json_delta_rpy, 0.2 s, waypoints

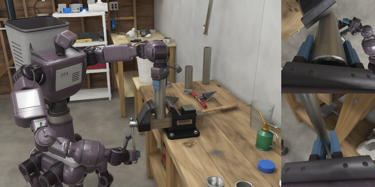R 658 4 762, 6 92 -38, 97 4 25, 13. L 732 136 1134, 0 0 -100, 0 -100 0, 60. Camera 1455 -1027 1613, -55 75 -36, 81 58 -3

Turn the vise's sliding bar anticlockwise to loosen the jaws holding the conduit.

{"right": {"position": {"x": 31.0, "y": -31.0, "z": 23.8}, "rotation": {"roll": -12.8, "pitch": -12.6, "yaw": 1.6}, "grip": 0.00}, "left": {"position": {"x": 0.6, "y": 1.1, "z": 0.2}, "rotation": {"roll": 0.1, "pitch": 0.0, "yaw": 0.1}, "grip": 0.53}}
